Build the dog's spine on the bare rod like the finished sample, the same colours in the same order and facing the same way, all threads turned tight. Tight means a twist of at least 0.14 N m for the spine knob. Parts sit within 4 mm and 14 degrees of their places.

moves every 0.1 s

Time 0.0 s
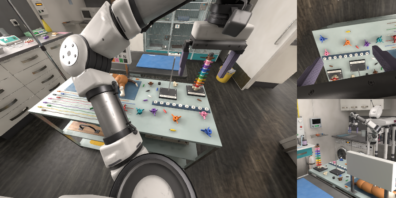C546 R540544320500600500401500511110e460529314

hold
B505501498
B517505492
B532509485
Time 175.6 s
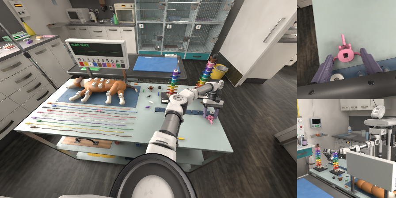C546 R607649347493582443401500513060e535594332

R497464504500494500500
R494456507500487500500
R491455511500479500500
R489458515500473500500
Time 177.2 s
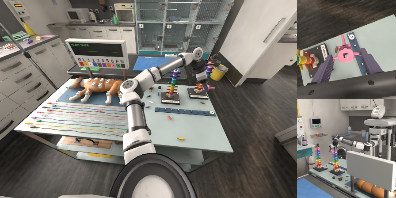C546 R590599372556582489480500402060e479576338

R487478517500470500500
R487478517500470500500
R487478517499470500500
R487478518499470501500e492473493
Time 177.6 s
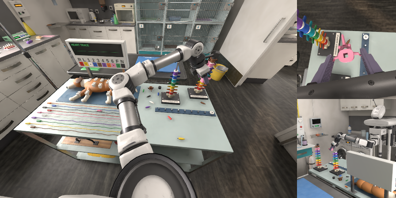C546 R584589379556582513523500403060e471566335

R486478518500470501500e495472493
R486478517500470500500e497470492
R486478517500470500500e501469492
R486477518500470500500e507469493
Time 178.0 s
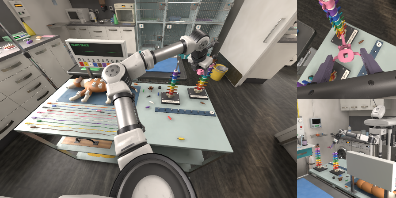C546 R578580387545582535562500422060e470554332

R485477518500469500500e510473494
R483478518500469500500e513484499
R480478519500470501500e515490501
R477479521500471501500e515495503
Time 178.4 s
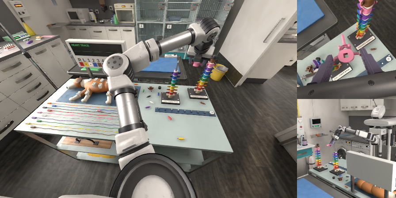C546 R571571395526582551590500456060e475546330

R472482522501473500500e511495501
R468485522501476500500e506499501
R469491518500484500500e499506502
R476497513500492500500e495507502
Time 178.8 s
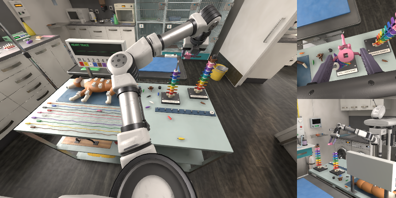C546 R559564403508582557599500487060e478546331

R486500507
R495500502
hold
hold
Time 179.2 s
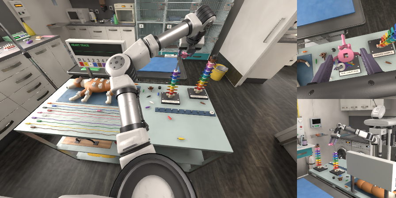C546 R555564405506582557599500490060e476547331

R488501493
R476502486500501500500
R476502486500502500500
R485502490
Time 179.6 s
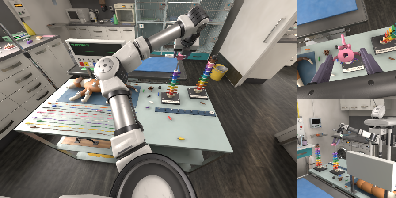C546 R548565401507581558599500488060e468548329

R494505496
R498507499
R499510500
R499511500
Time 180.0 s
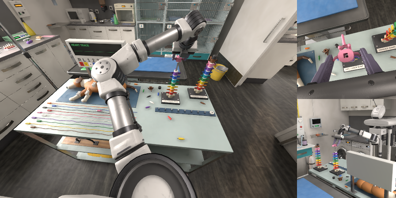C546 R546568400507582557599500488060e465549328

R500514500
R501517500
R501522500
R500526500
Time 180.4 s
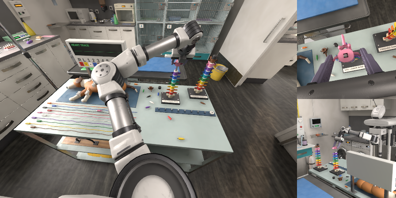C546 R546576400507582557599500488060e464552328

R500524500
R500518500
R500512500
R500508500
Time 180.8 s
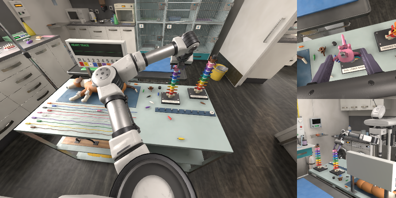C546 R547583400507582557599500488060e462556329

hold
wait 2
R500500500500500500518
hold
hold
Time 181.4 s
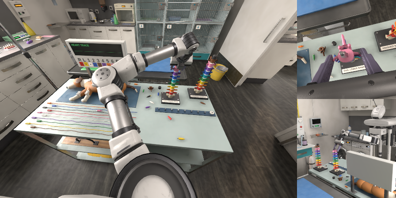C546 R547584400507582557599500488060e462557329

hold
hold
hold
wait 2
R499491495
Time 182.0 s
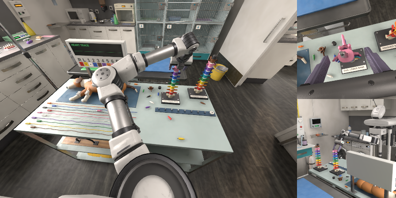C546 R547584400507582557599500488078e462557329

R499483488
R502478480
R506481476
R515491474501500500500
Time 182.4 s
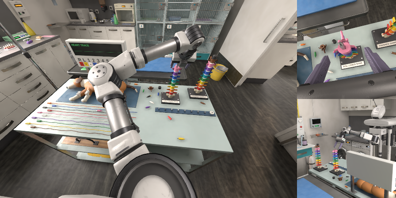C546 R547576393507582557599500488078e461552327

R524503474502500500460e511499505
R532516475502500500500
R536526476502499500500
R539532478503499500500
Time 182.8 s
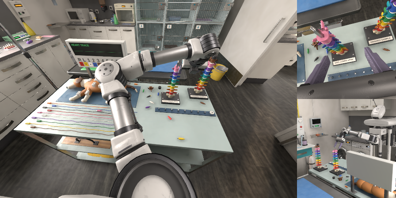C546 R559582382507580560599500489078e468552330

R539533479503500500500
R538534480502500500500
R538534480502500499500
R539534480503500499500
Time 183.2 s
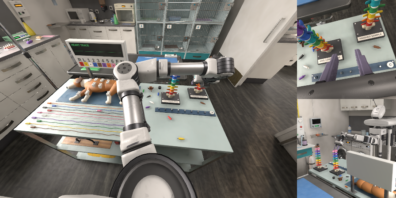C546 R576596373507577563599500489038e481556335

R538534480503500500500
R538534480503500500500
R538534480
R538534480502500500500
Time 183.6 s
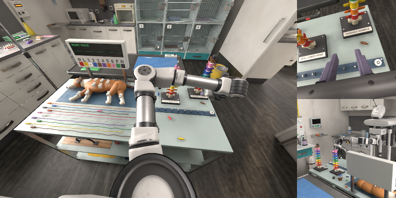C546 R592610365507575566599500489038e498561339

R538534481503500500500
R537536482503500499500
R536537485503500499500
R531540490
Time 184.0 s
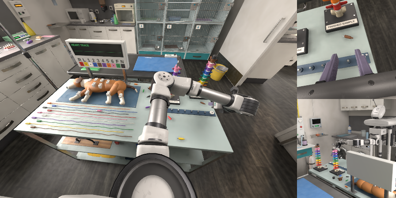C546 R607625357507572569599500490038e516569339

R526540495502500500500
R516534501
R508525504
R502513504
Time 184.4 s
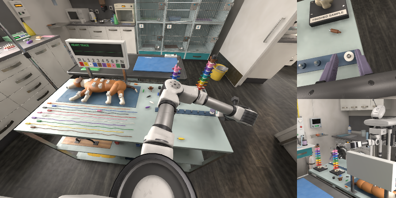C546 R615640357507571570599501490038e525577337

hold
hold
R500500500
R500501500
R501507503
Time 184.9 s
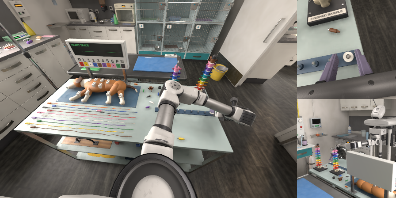C546 R615641357507571570599500490038e525578337

R501513506
R501515506
R501511505500500500462
R501507503
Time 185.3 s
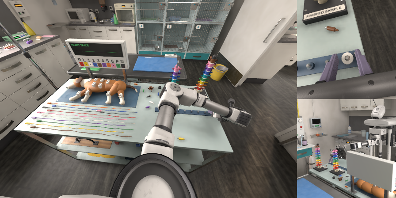C546 R616646359507571570599500490038e526581337

R500504501
hold
hold
hold
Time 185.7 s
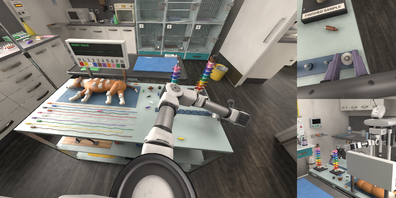C546 R616647359507571570599500490026e526582337

hold
hold
R500490500
R499479501
R496465502
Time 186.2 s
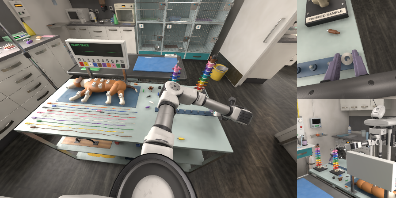C546 R615642360507571570599500490026e525579337

R492457504
R484453508
R478453511
R473454514
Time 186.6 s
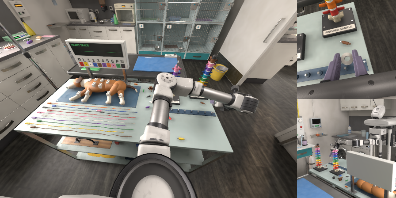C546 R608622363507571570599500489026e517569339

R469457516500500500500
R467459517
R466461517
R466461517
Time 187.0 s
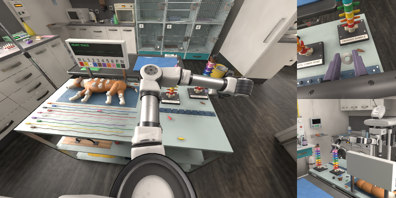C546 R594605370508571570599500489026e501560339

R465461518
R465461518
R466461517
R466461517
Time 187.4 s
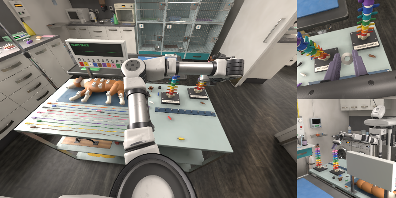C546 R580588378508571570599500489026e486553336

R465462518
R465462519
R465463519
R464466521
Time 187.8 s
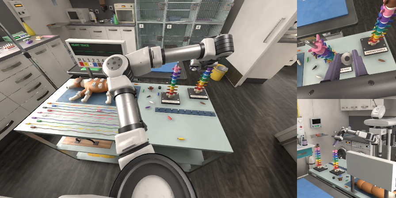C546 R565572386507571570599500489026e474547331

R462470524
R462480528
R465489529
R473498526
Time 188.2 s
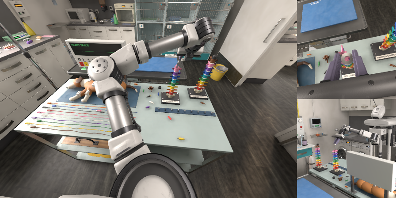C546 R550564398507571570599500490026e464547326

R482503520
R490504511
hold
hold
hold
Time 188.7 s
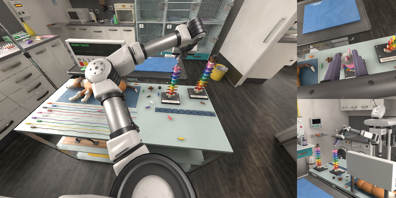C546 R546566402507571570599500490026e461549326

R501502499
R501504499
R501507499
R500510500
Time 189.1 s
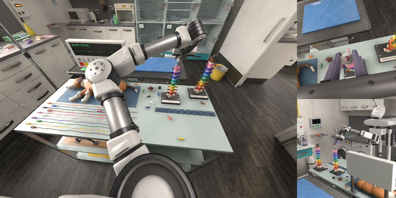C546 R547567401507571570599500490026e461549326

R500516500
R500520500
R500521500
R500518500
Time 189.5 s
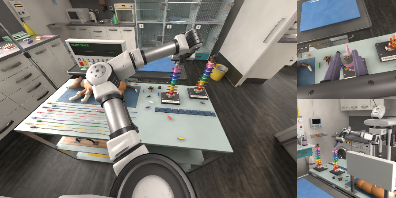C546 R547575401507571571599500490026e460553327

R500513500
R500508500
R500504500
R500502500
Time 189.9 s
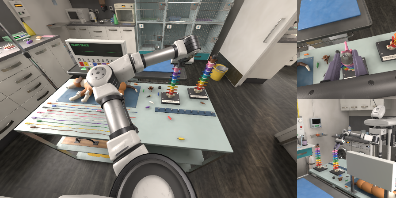C546 R547579401507571571599500490026e459554327

hold
hold
R500500500500500500514
hold
hold
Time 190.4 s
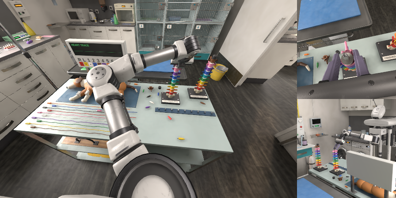C546 R547579401507571571599500490037e459554327

hold
hold
hold
R499493493
R498485485
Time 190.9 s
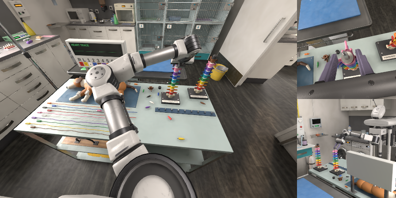C546 R546577399507571570599500490040e459554326

R496477478500498500500
R494474475499496500500
R492477477498492500500
R489482482497489500500
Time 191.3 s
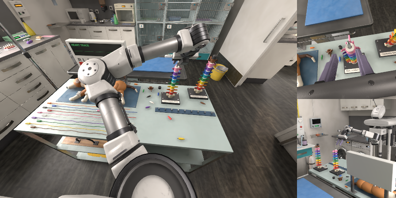C546 R543567390502572570600500498040e458547323

R487485485496485500500
R485485486496483500500
R485485486496483500500
R485487487496483499500
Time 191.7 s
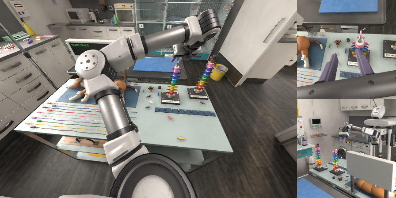C546 R537561384486576564598500521040e460540322

R488490490497486499500
R491493493498491500500
R495496496499495500500
hold
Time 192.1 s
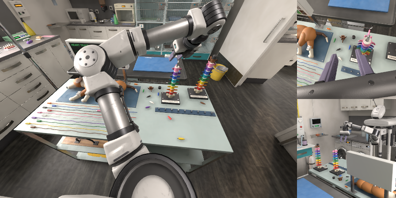C546 R534559381479577560594500533040e462537320

hold
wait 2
B501500500
B510500500
B525500500
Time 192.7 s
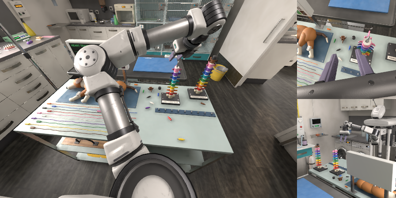C546 R534558382479577560594499533040e462537320

B540500500
B547500500
B544500500
B531500500
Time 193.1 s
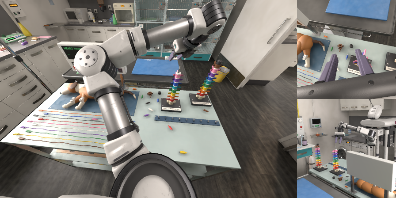C546 R534559381479577560594500533040e462537318

B514500500
hold
hold
hold
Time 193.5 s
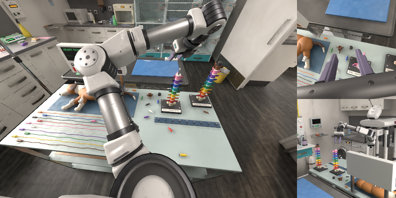C546 R534558381479577560594500533040e462537321

hold
hold
hold
R493505503499497500539
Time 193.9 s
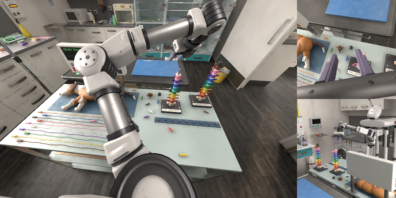C546 R534559382479577560594500533040e462537321

R486513507498493499500
R478522512496489498500
R474529516495487498500
R472535518495484498500
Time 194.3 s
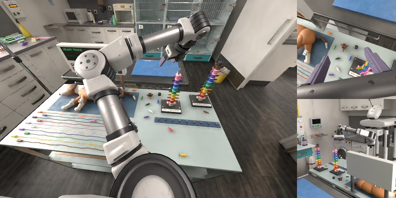C546 R524569387472581551587500548079e460541321

R474540520496483497500
R477543521496483497500
R480544521496483497500
R483544520497482497500
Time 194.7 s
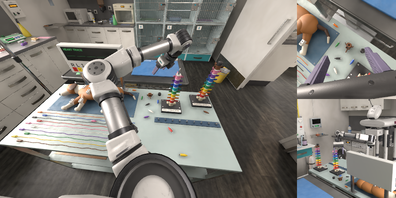C546 R515587396464585538572500569079e460549325

R485545520497482497500e508514509
R487545519497483497500e509513509
R489542517498483496500
R491541514498482496500
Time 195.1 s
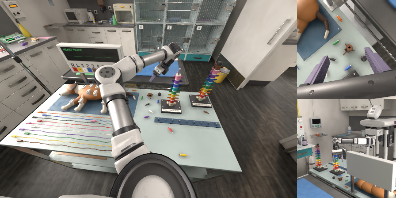C546 R509606404460589524552500585079e463556329

R492539511498482497500
R495535508499482497500
R497531505499482497500
R497529502499482497500
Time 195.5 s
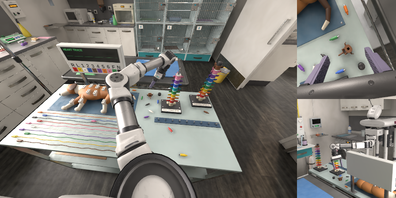C546 R507620407460591511527500596079e468565333

R498527499500483498500
R498526496500482498500e505511503
R499527494500482498500e504508502
R498529494500484498500e502508501
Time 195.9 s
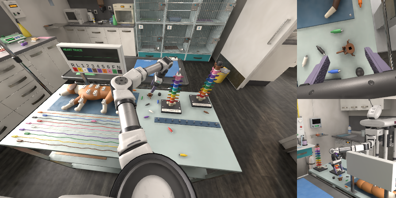C546 R507632405461592501502500600079e471571335

R497531494500487498500e500512501
R497529495500492499500e498514500
R496523497500496499500e498513501
R498513498e497507499
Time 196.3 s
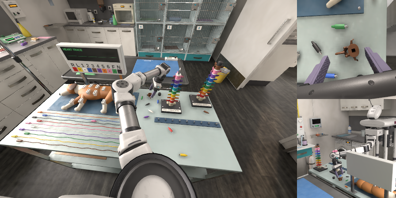C546 R505643403463593496491500600079e470576335

R499505499e497504501
hold
hold
R497509500500499500500
